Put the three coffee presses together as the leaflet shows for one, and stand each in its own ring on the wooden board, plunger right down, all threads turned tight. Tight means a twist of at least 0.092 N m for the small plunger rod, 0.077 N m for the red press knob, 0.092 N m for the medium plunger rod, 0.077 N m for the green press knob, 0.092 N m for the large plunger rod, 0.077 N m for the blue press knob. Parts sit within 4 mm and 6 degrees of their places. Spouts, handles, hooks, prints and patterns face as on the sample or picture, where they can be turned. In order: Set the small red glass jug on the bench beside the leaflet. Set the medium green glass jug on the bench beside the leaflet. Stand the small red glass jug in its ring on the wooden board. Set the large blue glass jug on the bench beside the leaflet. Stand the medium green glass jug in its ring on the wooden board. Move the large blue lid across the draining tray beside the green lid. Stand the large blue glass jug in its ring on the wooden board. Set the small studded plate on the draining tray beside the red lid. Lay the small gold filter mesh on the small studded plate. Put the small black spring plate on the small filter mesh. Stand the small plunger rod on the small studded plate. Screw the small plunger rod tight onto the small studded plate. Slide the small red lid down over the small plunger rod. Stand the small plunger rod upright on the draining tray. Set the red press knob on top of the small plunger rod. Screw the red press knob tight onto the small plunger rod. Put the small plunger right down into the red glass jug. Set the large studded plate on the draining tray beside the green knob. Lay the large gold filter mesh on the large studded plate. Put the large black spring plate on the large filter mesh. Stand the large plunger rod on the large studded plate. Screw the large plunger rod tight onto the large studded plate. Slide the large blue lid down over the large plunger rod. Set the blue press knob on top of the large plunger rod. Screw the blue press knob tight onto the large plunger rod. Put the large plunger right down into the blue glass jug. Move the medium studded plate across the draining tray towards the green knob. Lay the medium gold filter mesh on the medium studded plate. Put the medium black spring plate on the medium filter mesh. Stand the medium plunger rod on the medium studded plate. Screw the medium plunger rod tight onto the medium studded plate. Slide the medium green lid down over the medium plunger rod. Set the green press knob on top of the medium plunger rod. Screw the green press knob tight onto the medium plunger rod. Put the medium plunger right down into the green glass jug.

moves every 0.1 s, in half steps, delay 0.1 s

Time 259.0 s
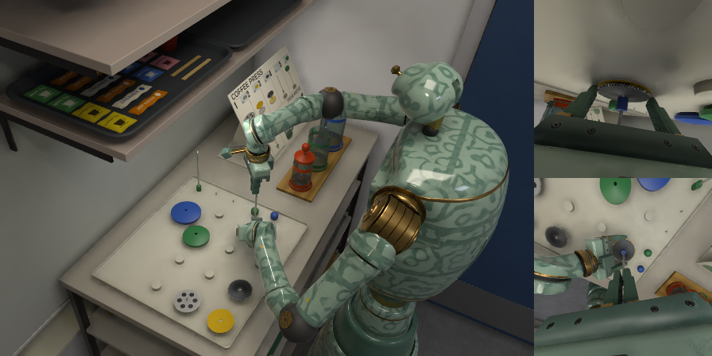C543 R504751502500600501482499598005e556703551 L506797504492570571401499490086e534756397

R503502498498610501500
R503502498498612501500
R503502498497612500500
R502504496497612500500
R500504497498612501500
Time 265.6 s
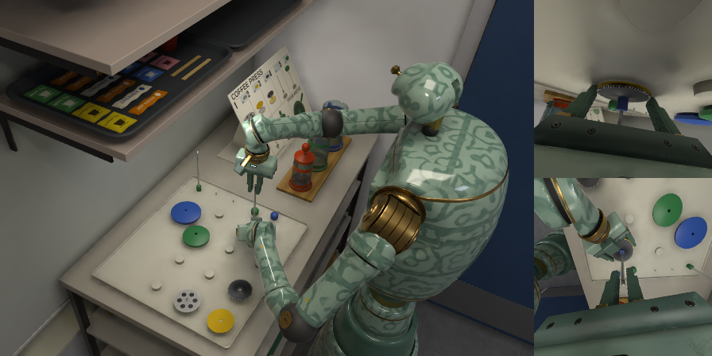C543 R504752502500600500405500531012e557717545 L506797504492570571401500490086e534756397

hold
R500500500500508503500
R500500500500546503500
R500500500501588502500
R500500500501610502500
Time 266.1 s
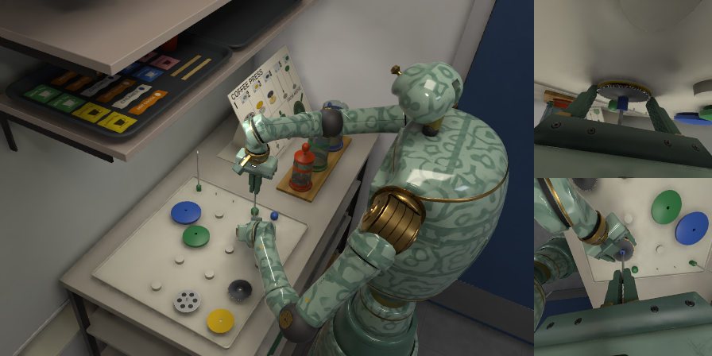C543 R504752502500600500410500543005e557717546 L506797504492570571401500490086e534756397

R501500502501614502500
R503500500498614501500
R502500499500616500500e499480508
R502500499500616500500
R502500496500614500500
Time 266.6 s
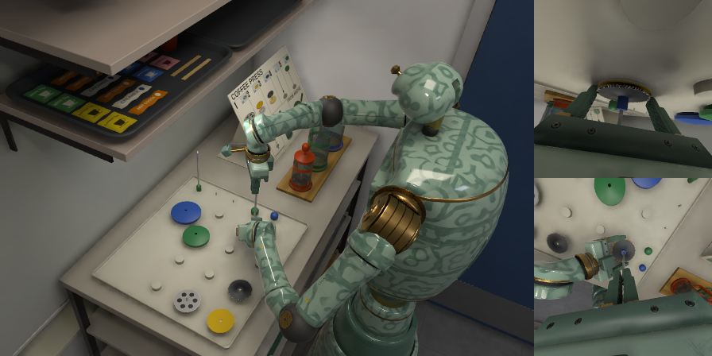C543 R504752503500600500491500600005e556709550 L506797505492570571401500490086e534756397

R503502498498614501500
R503502498497614500500
R502502496497614500500
R500502497498614501500
R500504497497614502500
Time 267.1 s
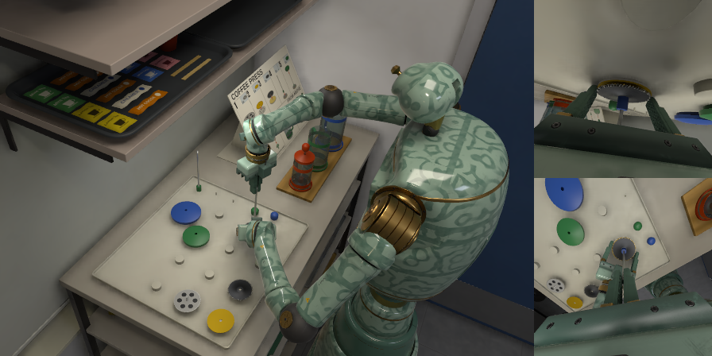C543 R504751503500600501581499558005e556701551 L506797504492570571401499490086e534756397

R500504497497614502500
R500504497500614503500
R499504498501614502500
R499506498501614502500
R500506500501614502500
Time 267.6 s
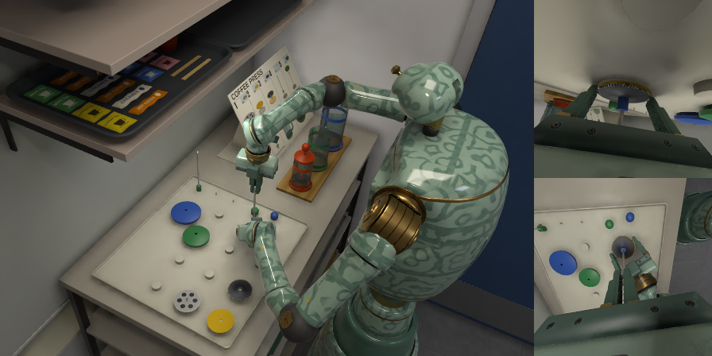C543 R504751502500600500591500459005e556693552 L506797504492570571401500490086e534756397

R500506500501614502500
R500506500500614500500
R502506499500614500500
R502506499500614500500
R502506499500614500500
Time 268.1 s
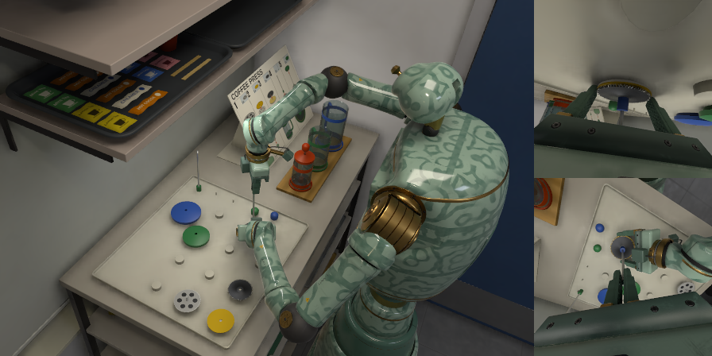C543 R504751502500600500511500401005e556684550 L506797504493570571401500490086e534756397

R502506499500616500500
R502506499500616500500
R500506497500614500500
R499506498501614502500e500484484
R500506500501606502500
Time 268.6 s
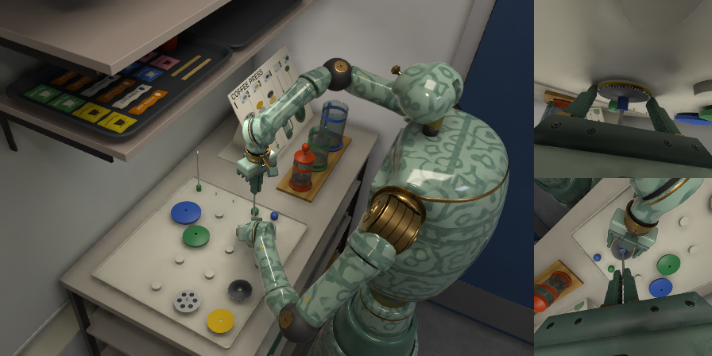C543 R504751502500600500419500441005e557676546 L506797504492571570401500490086e534756397

R500506500500566503500
R500504500498526501500
R502504499500504500500
hold
R500504500500498500510
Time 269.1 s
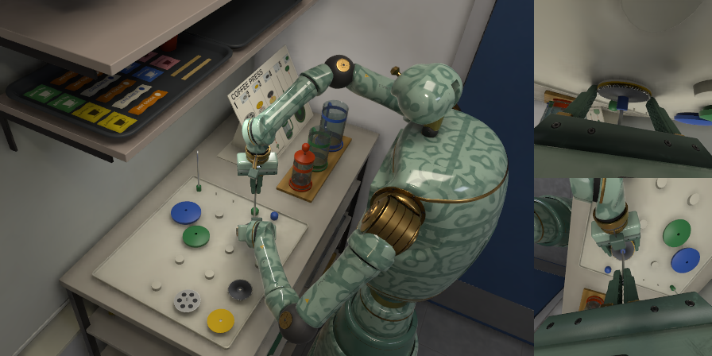C543 R504751502500600500401500489005e557673544 L506797504492571570401500490086e534756397

R500504500500498500509
hold
hold
R502498499500492500500
R502500499500452500500
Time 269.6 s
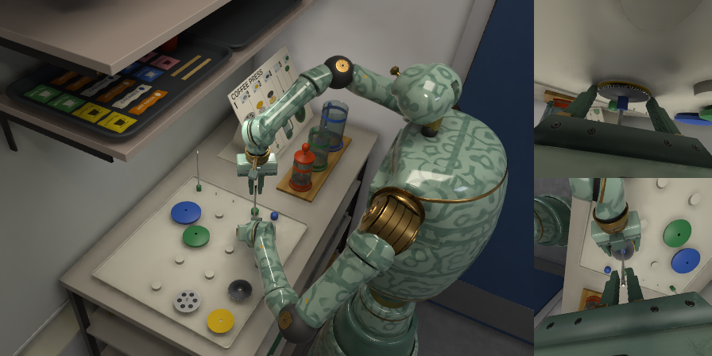C543 R504752502500600500401500489014e557674544 L506797504492571570401500490086e534756397

R500500500500410500500
R500500500499390498500
R500498500499386498500
R500498500499386498500
R500500500499386498500
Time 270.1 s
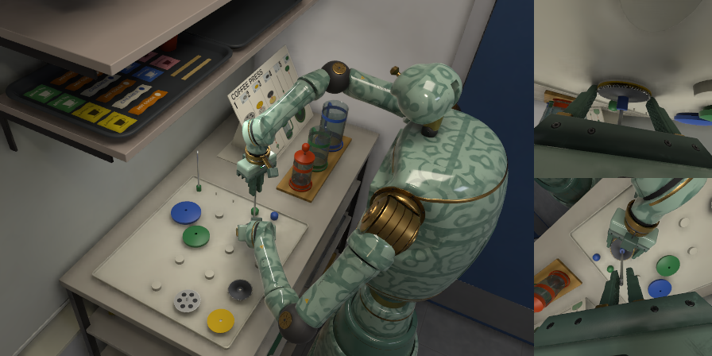C543 R504752502500600500435500424014e556680548 L506797504492571570401500490086e534756397

R500500500500386500500
R502500499500384500500
R502498499500386500500
R500498500499386498500e500524503
R500498500499386498500
